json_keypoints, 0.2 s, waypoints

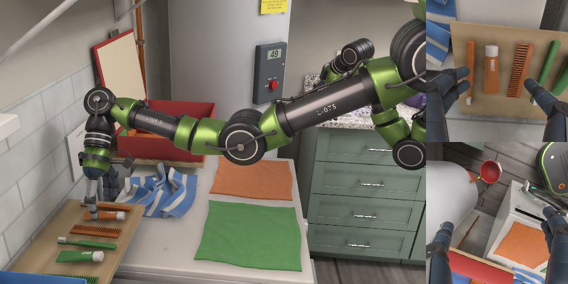R 483 -213 193, 21 1 -98, -87 47 -18, 126, tips 0 -75 146, 12 74 147, -12 74 147. L 629 585 107, 0 0 -100, -59 81 0, 80, tips 0 49 146, 12 -47 147, -12 -47 147. Base. Camera -85 963 628, 62 -67 -42, -73 -68 1
{"right": {"points": [457.9, -214.9, 310.3, 546.2, -247.6, 206.0, 419.7, -179.4, 179.9], "thumb": [0.0, -74.9, 145.6], "index": [11.5, 73.7, 146.7], "middle": [-11.5, 73.7, 146.7]}, "left": {"points": [629.0, 585.1, 227.3, 599.9, 625.3, 107.2, 658.5, 544.7, 107.4], "thumb": [0.0, 49.4, 145.9], "index": [11.5, -47.4, 146.6], "middle": [-11.5, -47.4, 146.6]}, "base": [0.0, 0.0, 0.000]}

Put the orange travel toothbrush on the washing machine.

{"right": {"points": [457.8, -214.9, 310.4, 546.0, -247.5, 206.1, 419.5, -179.3, 180.0], "index": [11.5, 73.6, 146.8], "middle": [-11.5, 73.6, 146.8]}, "left": {"points": [634.7, 577.3, 226.9, 609.6, 612.4, 106.8, 660.1, 541.8, 107.0], "thumb": [0.0, 39.2, 145.9], "index": [11.5, -43.0, 146.7], "middle": [-11.5, -43.1, 146.7]}, "base": [0.1, 0.1, 0.000]}
